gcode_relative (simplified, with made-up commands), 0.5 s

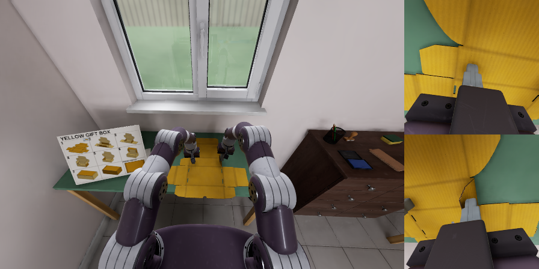R 555 -110 796, 1 13 -99, 1 -99 -13, 0. L 553 77 755, 0 -6 -100, 2 -100 6, 0. Base. Camera 24 2 1515, 72 2 -69, 3 -100 0

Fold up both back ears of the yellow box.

T1 G91 G1 X-0.4 Y25.8 Z-30.8 A0.9 B0.0 C-0.1 S0.0
